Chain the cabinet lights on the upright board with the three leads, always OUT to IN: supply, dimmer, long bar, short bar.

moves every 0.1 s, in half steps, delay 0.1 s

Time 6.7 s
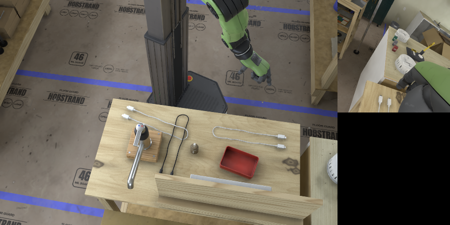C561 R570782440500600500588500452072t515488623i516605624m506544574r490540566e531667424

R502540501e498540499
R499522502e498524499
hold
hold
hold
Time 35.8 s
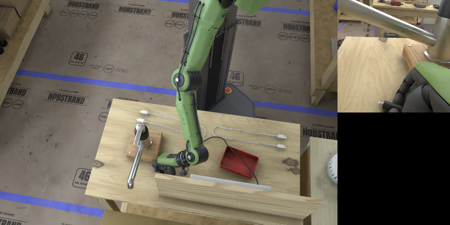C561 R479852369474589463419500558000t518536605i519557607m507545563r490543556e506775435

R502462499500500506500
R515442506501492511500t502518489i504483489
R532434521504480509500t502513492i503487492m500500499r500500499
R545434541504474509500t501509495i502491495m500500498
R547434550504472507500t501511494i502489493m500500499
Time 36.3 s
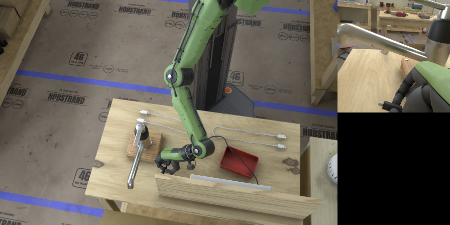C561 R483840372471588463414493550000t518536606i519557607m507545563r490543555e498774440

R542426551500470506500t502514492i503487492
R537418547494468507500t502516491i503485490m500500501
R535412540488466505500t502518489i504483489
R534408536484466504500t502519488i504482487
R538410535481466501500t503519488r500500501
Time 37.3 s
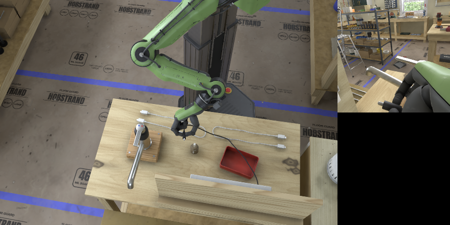C561 R502802390493578438400493502000t518536606i519557607m507545562r490543556e468752450

Rt501509496i502491495
R500500500500500500500t501508496
B500500501
Rm500500501 B500500511
B500500528
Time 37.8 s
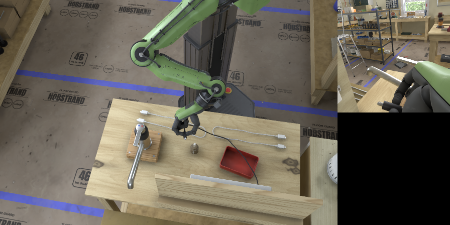C561 R503802390493578438400493502001t518535606i519557608m507545562r490543555e468751450

R502500499 B500500546
R505500497 B500500555
B500500553
B500500540
B500500519
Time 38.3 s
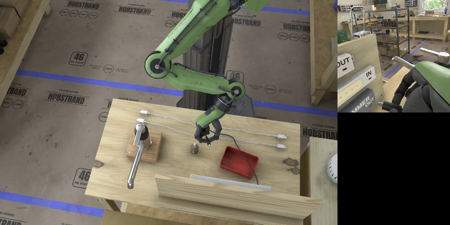C561 R526802383503578438401493486001t518535606i519557608m507545563r490543555e480751437

hold
R495500503
R498500501
R502500501
hold
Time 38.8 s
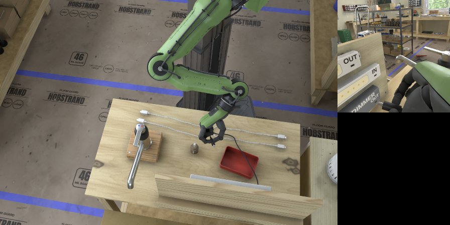C561 R528802383504578438402493484001t518535606i519557608m507545563r490543555e483751434

hold
hold
R501516490502502499500
R502536478507506498500
R505562466512512495500
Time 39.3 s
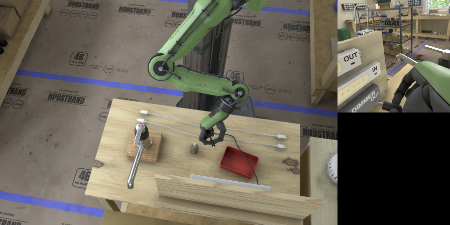C561 R528803382504579439401493484001t518535606i519557608m507545563r490543555e484752435

R509582457517514492500
R507590450517518492500t502510495i501490494r500500501
R502590447516524494500t502512494i501488493
R490588444514530495500t503514493i503487492
R483582448511534497500t503516491i502485490
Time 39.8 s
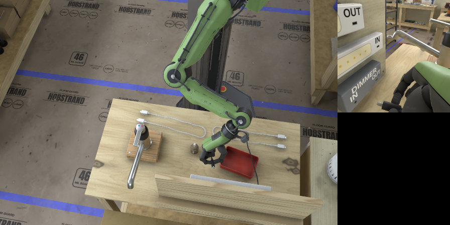C561 R529827370499587450400500502001t518535606i523556608m507546563r490543556e498769439

R485560465509528498500t503518489i499483488
R491536481506518500500t503520488i504482488
R493516494
Rt502516491i503485490r500500499
Rt501511494i502489493m500500499r500501499
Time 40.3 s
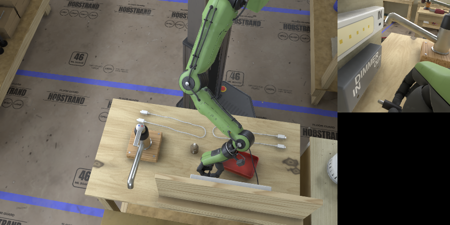C561 R526838363492590457402501519000t519536606i519557608m507546563r490543556e512776435

R500498500500500500500t501508496i501492495
R499500496
R498504477502500501500r500499500
R494508459502500499500
R494506461502500499500
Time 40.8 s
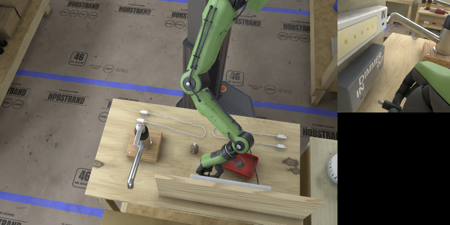C561 R525839360492590458402501519000t519536606i518557608m507545562r490544555e513776434

R495502474
R498498485m500500501
R498498491
R498498493r500500501
R500496494
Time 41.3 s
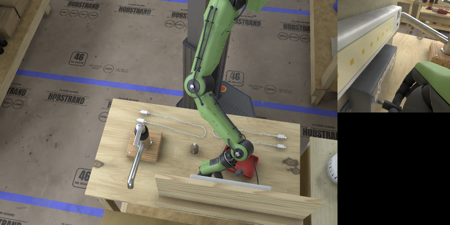C561 R524840355493591459402501519000t519536606i519557607m507545562r490543555e517774430

R502494492t502509495i502491494
R502492492500502500500t502511494i502489493
R500492494500504500500t502514493i503487492
R498492493t502516492i503485491
R500494494500502500500t503518490i504483489
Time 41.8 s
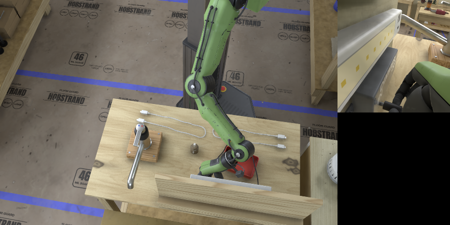C561 R524838354492591459402500520000t518536606i519557607m507545563r490543556e518774429

Rt504519488i504482487
hold
hold
R500500506498498499500
R503502519498496499500
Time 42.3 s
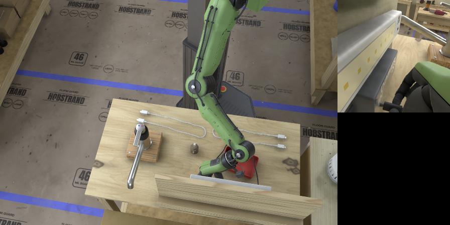C561 R524838354491591459402500521000t518536606i519557608m507545563r490543556e518774428

R507504535500496500500t503518489i504483488
R509504544t502513493i503487492m500500499r500501499
R508504539t501508496i502491495
R505504526r500500499
R503502513t501508496
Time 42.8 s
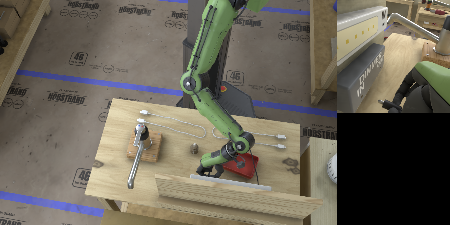C561 R526839362492590458402500519000t519536606i519557608m507545562r490544555e514776434

Rm500500501
hold
hold
R495498478504494501500
R492496461505490503500
R492496461504492501500
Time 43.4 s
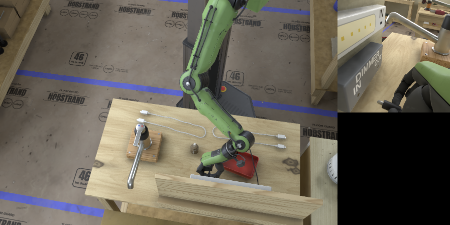C561 R526839362492591459402500518001t519536606i520557608m507546563r490543555e513776434

R497498474
R498498485
R499498489
R498498493
R500498494
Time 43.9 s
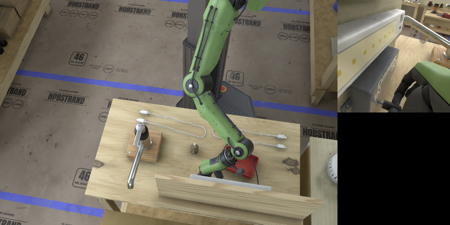C561 R525838355493591460401499514001t519536606i520557608m507546563r490543555e516774430

R500496492500502500500
R500494492500506500500t501509496i501490494r500500501
Rt502511494i502488492
R502498494t503513493i503486491
Rt503516491i503485489
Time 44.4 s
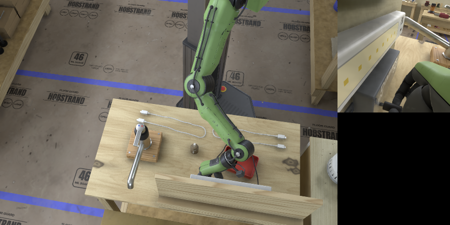C561 R524838354492592461401499517001t518536606i519557608m507546563r490543555e517774429

Rt503517490i504483488
Rt503519488i504482486
R500502492500504500500i504481486
R501504488499508498500
R500502485499510498500
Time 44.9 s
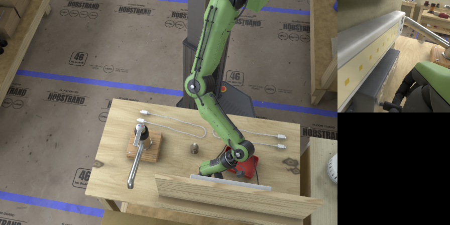C561 R524838354492592461402499518000t518536606i519557608m507546563r490543556e518774428

R498502483499510498500
R497502481499510498500
R497500479499510498500
hold
hold
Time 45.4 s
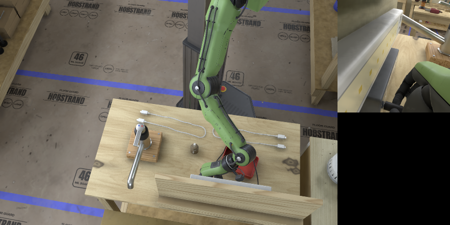C561 R524838352490591461404501527000t517536605i519557607m507546563r490543556e522773426

R497500487502492501500
R497500489504486501500t504514492i503485490
R496500493504484501500t501505498i501494497
R497500495502486501500t500499500i500501500
R499500496t499498500i499502500
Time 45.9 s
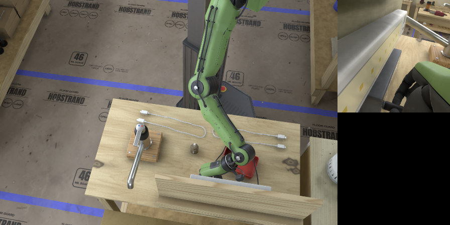C561 R524838352491592462402500521000t517536605i519557607m507546563r490543556e520773427

Rt500497500i499504500
Rt500496500i499504500
Rt500492500i499508500m500499505r500498504
R501500502t501495501i499506500m500498507r500497506
R500498506500498500500m500498507r500497507
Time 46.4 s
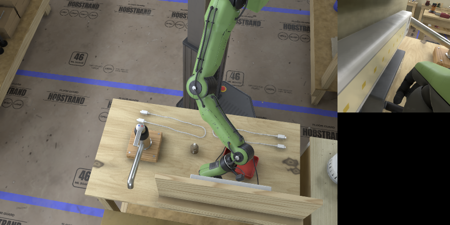C561 R524838351493592461401499517007t516531606i518562608m507545563r490543556e519773427

R504486516499500504500m500500506r500499506
R507470529498500506500t500496500i500504500m500500505
R512458555498500508500t498488502i498512501r500500503
R515454576498500508500t497485506i498515506
R513462574498500506500
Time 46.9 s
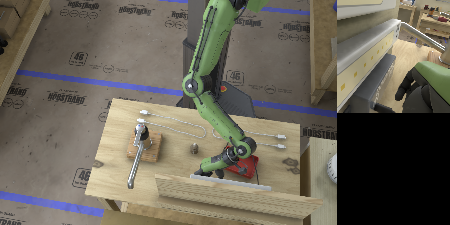C561 R525833358489591461401496516020t517523607i517571608m507543574r490540565e514774430

R508474554499500504500
R505488526
R504496507
Rt501500500
hold
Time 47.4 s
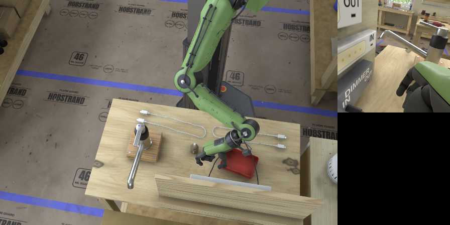C561 R527827369486590459402493516036t514511612i515582614m507543574r490540566e508774435

R500500500
Rt500498503i499503504
Rt502491508i499510509
Rt503484511i500518510
Rt499481508i501518506
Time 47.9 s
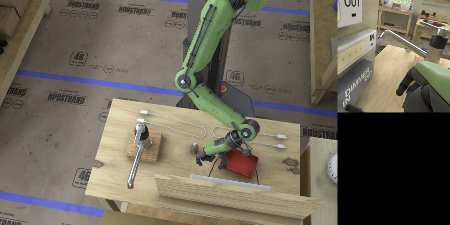C561 R527827369487590460402493516042t516508616i514587618m507543574r490540566e508774435

Rt499486503i501510502
Rt498493500i501504500
Rt499497499
hold
R499498502500498500500t500507501i500496501
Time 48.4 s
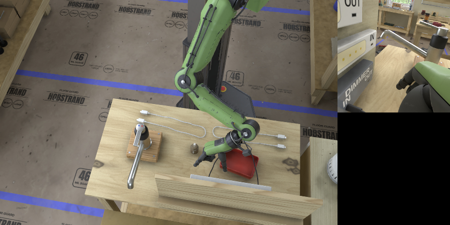C561 R527827369487590460402493516070t515489623i515605624m507543574r490540566e508774435

R493494502505490505500t500516501i500488501
R485488502512480509500t500516501i499484501
R478482505522466518500t500512500i500487500
R473478507529456524500t500513500i500488500
R473476509534452528500t500514500i500487500
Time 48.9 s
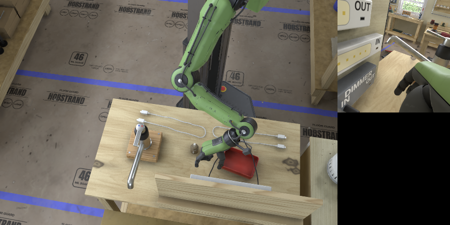C561 R525825370486592463401487505048t515504624i515591625m507543574r490540566e504771435

R474474512535452530500t500514500i500487500
R476474514535452530500t500510500i500488500
R475476516535452530500t500508500i500493500
R474478518537454533500t500501500i500495500
R473478522536458535500t500503500i500496500
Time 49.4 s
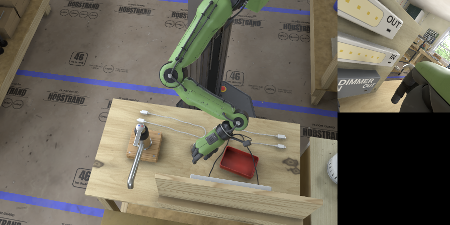C561 R517818374471595486419468452020t515523624i515571625m507543574r490540566e493762434

R471480523538460537500t500503499i500496499
R467480524540460537500t501516496i502485496m500500498r500500498
R464482526539462539500t500504499i500496499m499500500r500500499
R459482528539466539500t501512497i501488497m500500498r500500498
R455484529541468542500t500493502i499508502m500500501r500500501
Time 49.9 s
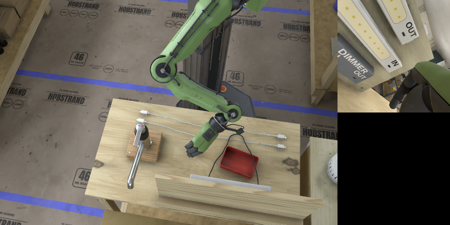C561 R507812380443582501455470416003t516533622i516559623m507543573r490540565e485752433

R451482530540470544500
R449482530540472544500t499491502
R449480530541474546500
R449478530541476546500
R449476530541478546500
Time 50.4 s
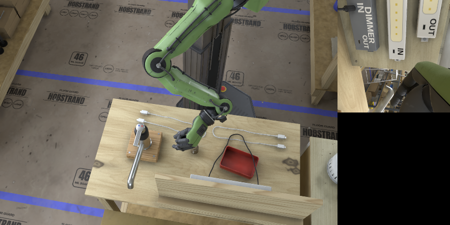C561 R493806388414551506489493401014t515526624i516567625m507543574r490540566e480741431

R449474528541480546500
R452472526543480547500
R455472523543480547500
R459472520541482546500
R469476516532486535500
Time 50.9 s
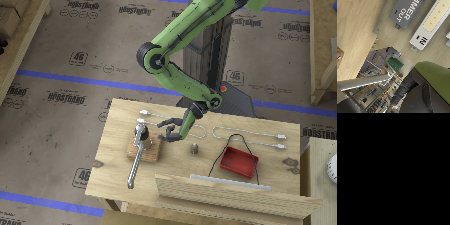C561 R479798395400509499504530405014t515526624i516567625m507543574r490540566e477731428

R480484511520490524500
R492492506511496511500
hold
R500500500
hold
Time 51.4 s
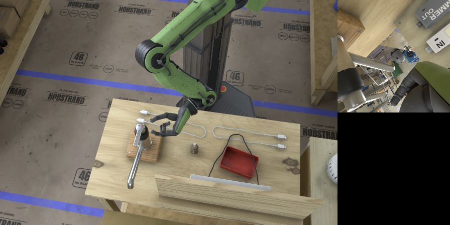C561 R474793397401490491504547412014t515526624i516567625m507543574r490540566e478727427

hold
B500500506
B500500517
B500500530
R504498499 B500500542
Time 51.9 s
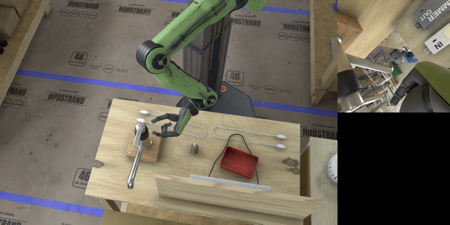C561 R475794396401491490504547412014t515526624i516567625m507543574r490540566e479727425

B500500553
B500500562
R502500499 B500500569
B500500574
R502498501500498500500 B500500578
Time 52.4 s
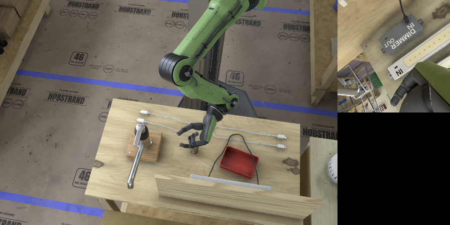C561 R503793382405491470522547415014t515526624i516567625m507543574r490540566e500727412

B500500580
B500500580
B500500577
B500500573
B500500566
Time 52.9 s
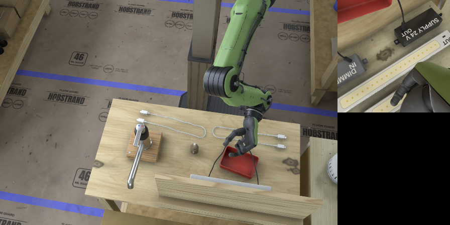C561 R546793373418491443546547425014t515526624i516567625m507543574r490540566e534727400

B500500558
R498500499 B500500548
B500500537
R496500501 B500500526
B500500513
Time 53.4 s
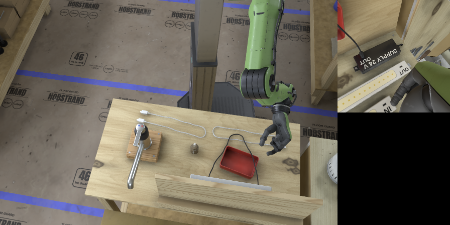C561 R576793374431491428560547436014t515526624i516567625m507543574r490540566e559727398

R496500501500502500500 B504500504
R498500499 B514500499
B528500499
B541500500
B552500500
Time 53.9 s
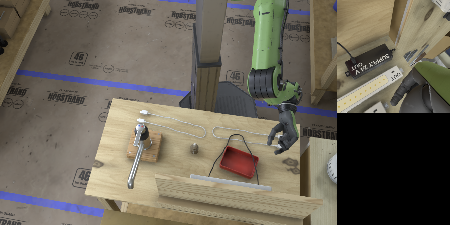C561 R583793374432491427562547437014t515526624i516567625m507543574r490540566e567727399

B559500500
B563500500
B562500501
B559500501
B552500501
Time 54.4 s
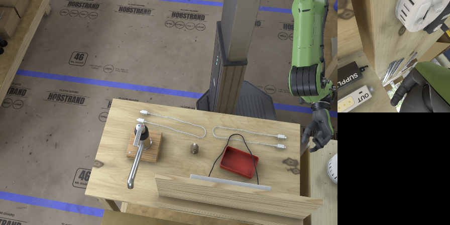C561 R615793376432490427561547437014t515526624i516567625m507543574r490540566e598727400

B542500500
B529500500
B515500500
B504500498
B499500493
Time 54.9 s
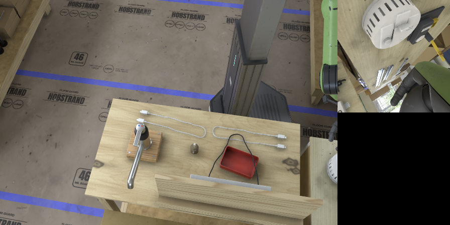C561 R636794377432490427561547437014t515526624i516567625m507543574r490540566e617727401

B499500486
B500500478
R502500501 B501500471
B500500465
B500500459
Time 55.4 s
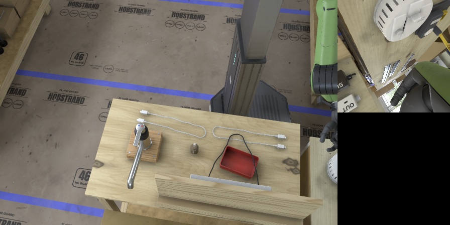C561 R628793376429490430558547434014t515526624i516567625m507543574r490540566e610727401

B500500453
B500500446
R500500500 B500500441
B500500436
B500500432
